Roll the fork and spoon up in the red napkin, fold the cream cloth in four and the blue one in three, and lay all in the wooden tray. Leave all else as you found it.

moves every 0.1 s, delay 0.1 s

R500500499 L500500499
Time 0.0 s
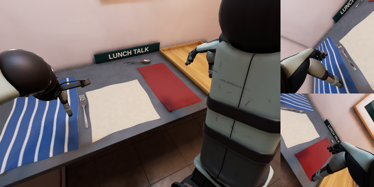C544 R553566351499600499442500582080t513490603i518589604m503590605r489590602e531506286 L438583324500600499557499418081t513510603i518411604m503411605r489410602e431518243 E465544

R500499499 L500499499
R500494499e500494500 L500494499e500494500
R500488498e500486500 L500488499e500486500
R501481498e500480500 L500481498e500480500
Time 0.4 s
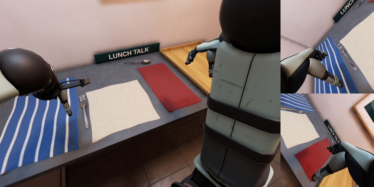C544 R553566351499600499442500582080t513490603i518589604m503590605r489590602e531507286 L438583324500600499557499418081t513510603i518411604m503411605r489410602e431519243 E465544

R501477498e501478499 L500477498e501478499
R500474499e502478498 L500474499e501477498
R500476499e501478499 L500476499e501478499
R500478499e500478500 L501478499e500478500
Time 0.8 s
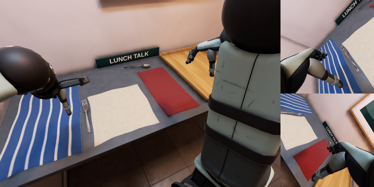C544 R553565351499600499442500582080t513490603i518589604m503590605r489590602e532507285 L437581324500600499557499418081t513510603i518411604m503411605r489410602e431518242 E465544

R500480499e500478500 L501480499e500478500
R500479499e500478500 L500479499e500478500
R500479498e500478500 L500479498e500478500
R500479498e500478500 L500479498e499478500
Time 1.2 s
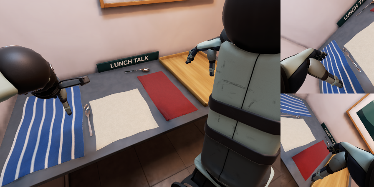C544 R553565351499600499442500582080t513490603i518589604m503590605r489590602e532507285 L438581324500600499557499418081t513510603i518411604m503411605r489410602e432518242 E465544

R500478498e500478500 L500478499e500478500
R500478499e500478500 L500479499e500478500
R500478499e500478500 L500478499e500478500
R500480499e500479500 L500480498e500479500
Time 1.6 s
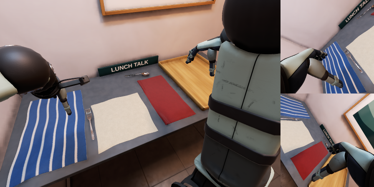C544 R553565351499600499442500582080t513490603i518589604m503590605r489590602e532507285 L438581324500600499557499418081t513510603i518411604m503411605r489410602e432518242 E465544

R500480499e500479500 L500479499e500479500
R500480499e500479500 L500480499e500479500
R500483498e499479501 L500483499e499480501
R500489498e498483503 L500490498e498484502
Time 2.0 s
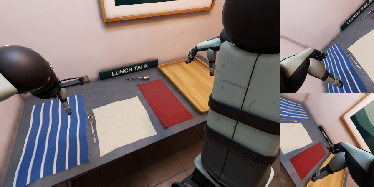C544 R553565351499600499442500582080t513490603i518589604m503590605r489590602e532507285 L438581324500600499557499418081t513510603i518411604m503411605r489410602e431518242 E465544

L500496499
L500500499
hold
hold
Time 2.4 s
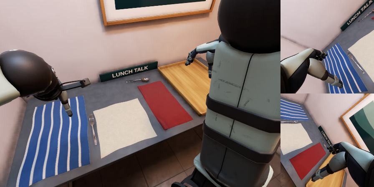C544 R553567351499600499442500582080t513490603i518589604m503590605r489590602e531506286 L438583324500600499557499418081t513510603i518411604m503411605r489410602e431518243 E465544

hold
hold
B501496499
B501489497
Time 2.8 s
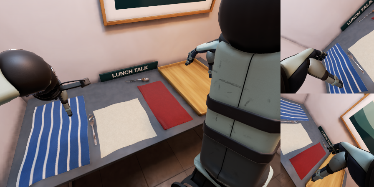C544 R553566351499600499442500582080t513490603i518589604m503590605r489590602e531506286 L438583324500600499557499418081t513510603i518411604m503411605r489410602e431518243 E465544

B502480494
B503472491
B505465489
B505459487
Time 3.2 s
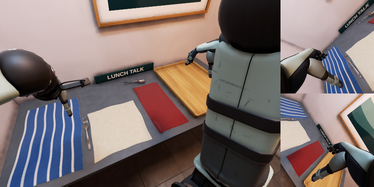C544 R553566351500600499442500582080t513490603i518589604m503590605r489590602e530506285 L438583324500600499557499418081t513510603i518411604m503411605r489410602e430518242 E465544

B506453485
B506447484
B506443483
B506440481
